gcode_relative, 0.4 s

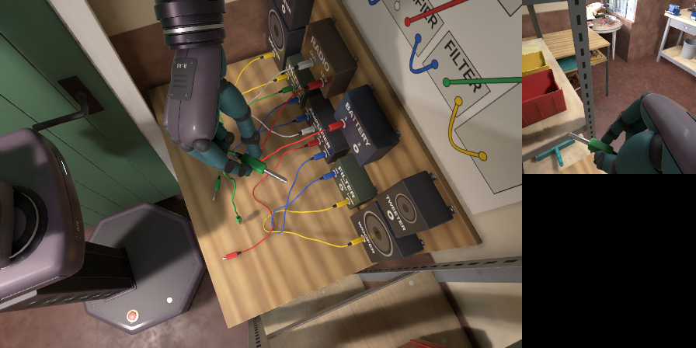R 454 -107 525, 37 -43 -83, -76 -65 0, 2, tips 16 35 124, 16 58 126, 7 45 63, -10 43 56, -22 42 51. Base. Camera 404 -233 892, 15 27 -95, 92 -38 4

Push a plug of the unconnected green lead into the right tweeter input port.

G91 G1 X-13.5 Y25.4 Z5.8 A-0.1 B0.0 C-1.1 S0.0
